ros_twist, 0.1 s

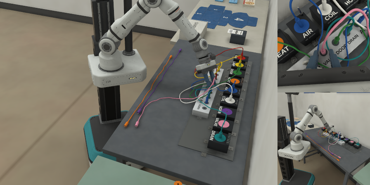R 446 507 66, 56 17 -81, 28 -96 0, 29. Base. Camera 1651 -252 994, -78 21 -59, 26 96 0

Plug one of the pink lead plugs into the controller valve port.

twist: {linear: {x: -0.022, y: -0.009, z: 0.032}, angular: {x: 0.00, y: 0.00, z: 0.00}}
gripper: {position: 0.029}
cmd_vel: {linear: {x: 0.000, y: 0.000}, angular: {z: 0.00}}
